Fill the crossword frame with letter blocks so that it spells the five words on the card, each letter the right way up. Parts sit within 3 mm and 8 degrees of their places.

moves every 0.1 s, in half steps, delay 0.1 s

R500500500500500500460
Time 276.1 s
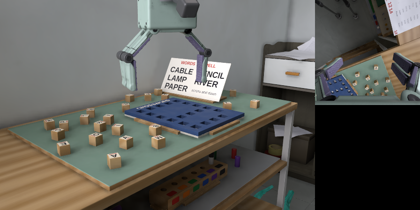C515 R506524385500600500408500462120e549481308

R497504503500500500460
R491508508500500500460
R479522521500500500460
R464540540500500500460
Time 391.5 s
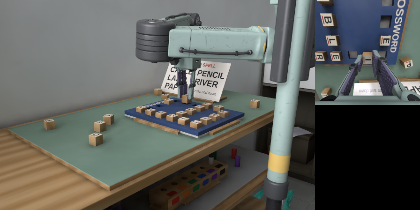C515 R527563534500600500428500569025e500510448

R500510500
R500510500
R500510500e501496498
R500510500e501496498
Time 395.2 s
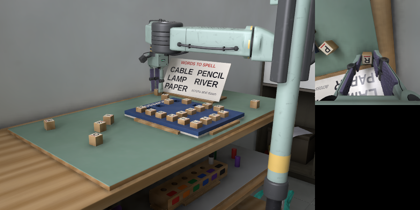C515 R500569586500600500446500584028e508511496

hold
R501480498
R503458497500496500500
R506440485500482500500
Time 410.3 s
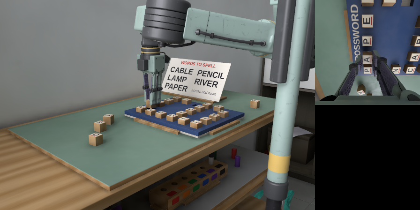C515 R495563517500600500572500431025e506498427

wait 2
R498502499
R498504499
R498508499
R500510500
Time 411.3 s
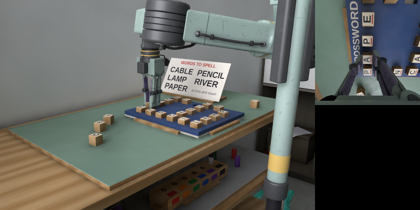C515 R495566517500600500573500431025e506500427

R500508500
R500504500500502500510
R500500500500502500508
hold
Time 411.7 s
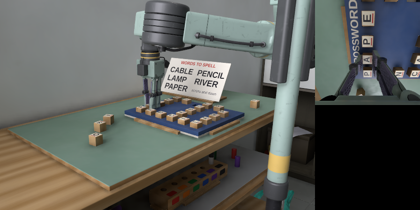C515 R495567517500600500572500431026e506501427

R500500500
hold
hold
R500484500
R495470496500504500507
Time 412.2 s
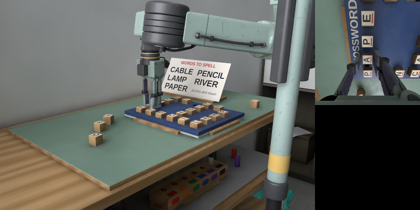C515 R495567517500600500572500431033e506501427

R480462484500518500500
R463466471500536500500e510488478
R440478454500558500500e513498468
R423492443500574500500e512516466
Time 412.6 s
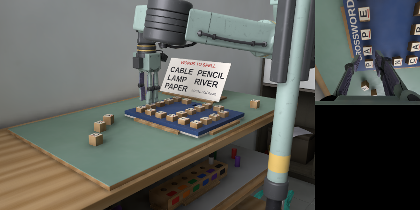C515 R491560513500600500562500421040e507498425

R413502433500582500500e512522466
R414504436500582500500e510520474
R418510437500580500500e508518479
R428516446500570500500e507518483
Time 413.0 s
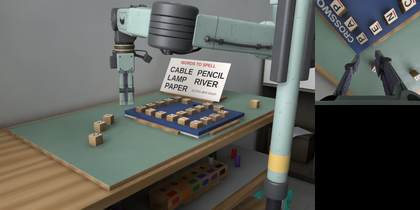C515 R473560500500600500510500400040e510502418

R450516463499548502500
R473510478499526502500
R490506493499512502500
hold
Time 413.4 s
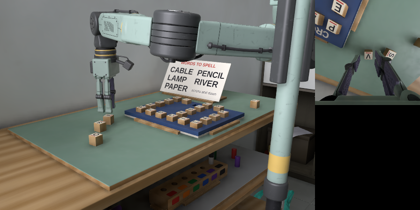C515 R462562492501600500473501404040e510505415

hold
hold
R504512501
R504526501
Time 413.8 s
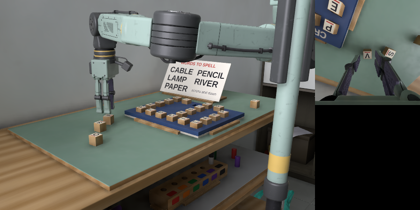C515 R462563492500600500471500404040e510505415

R502530501
R502524501500500500476
R502516501
R500510500
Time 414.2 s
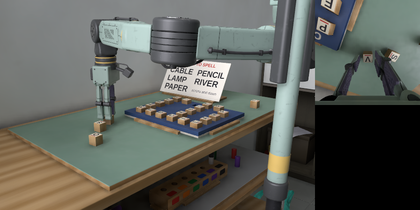C515 R462568492500600500472500404039e510509415

hold
hold
hold
R500480500
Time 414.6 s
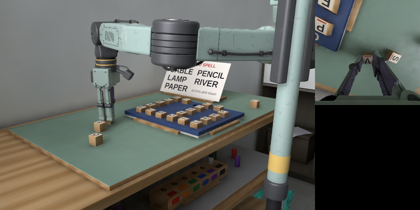C515 R462569492500600500472500404025e510509415

R503458503e502472501
R520442510500504500500
R544440521500508500500
R572460533498514499500
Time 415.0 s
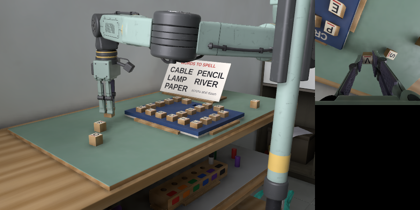C515 R464562493500600500471500404025e511505415

R594484543499518498500e502484501
R607498549501520498500
R614500553501520498500
R612500553501520498500e488494526
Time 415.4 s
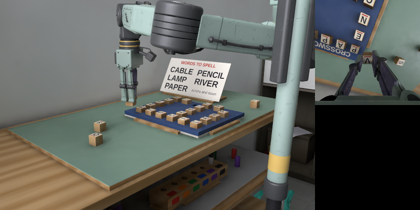C515 R483556501499600500459500409025e511501416

R610502550501520498500e487490532
R610502550501522498500e482494541
R610500552501522498500e479494552
R610500552501520498500e478492562
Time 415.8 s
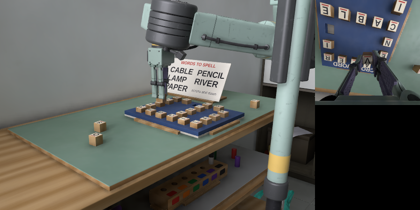C515 R507557512499600500445499416025e508500422

R606500551501520498500e478494569
R594502543501518498500e481498567
R574506534501514498500e486498556
R546520521501508498500
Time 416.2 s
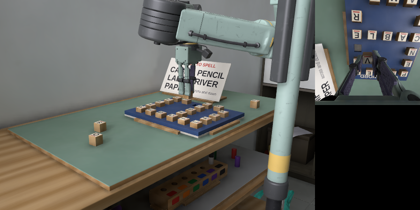C515 R529557523500600499434499425025e504498436

R520530510
R505528504
R502520501
R500510500
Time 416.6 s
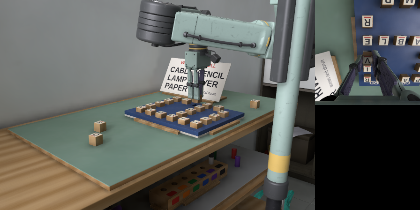C515 R535562525500600500431500427025e502500442

hold
hold
hold
R499502502500502500500
R499504502
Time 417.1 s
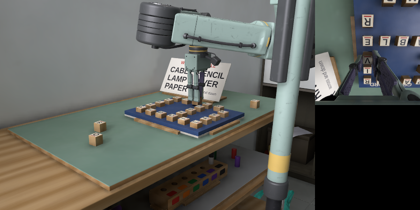C515 R535563525500600500431500428025e502501442

R500508500
R500510500
R498512499
R500510500
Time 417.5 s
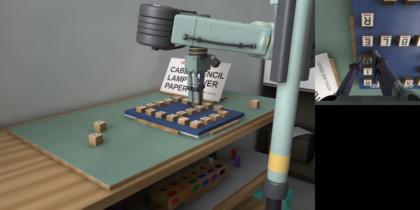C515 R535565526500600500431500428025e502501442

R500510500
R500510500
R500508500
R500504500500500500510
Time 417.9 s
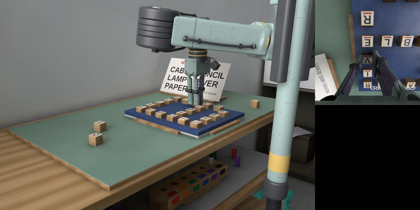C515 R535567526500600500431500428025e502503442

R500500500500500500508
hold
hold
hold
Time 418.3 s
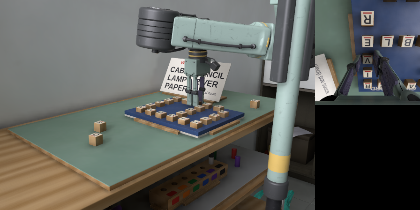C515 R535567526501600500431500428033e502503442

hold
R500488500
R500472500500500500540
R501448498500500500540e505468495
R504430495500500500540
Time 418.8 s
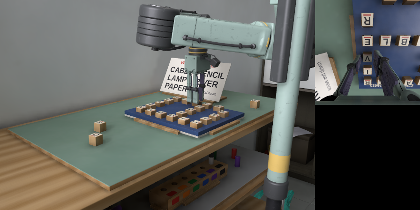C515 R535563526500600500431500428033e502502442

R510420486500500500540
R519420478500500500540
R523420471500500500540
R525422472500500500540e516460482
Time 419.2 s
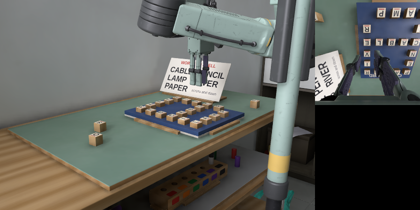C515 R538546522500600500431500428038e504494439

R519442478498500499538
R510464488
R504482495
hold
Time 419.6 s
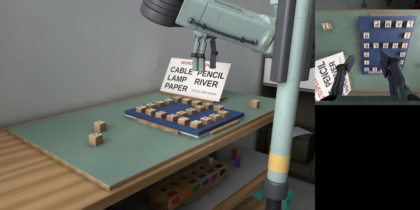C515 R541535518500600500431500428072e506488436

R500500500500500500500
hold
hold
hold
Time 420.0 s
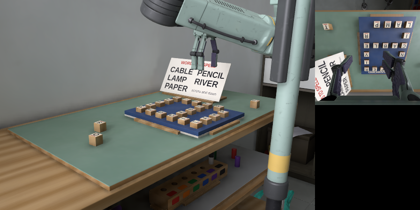C515 R541535518500600500431500428080e506487436

hold
hold
hold
hold
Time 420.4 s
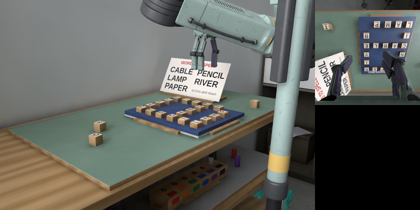C515 R541535518500600500431500428080e506487436

done
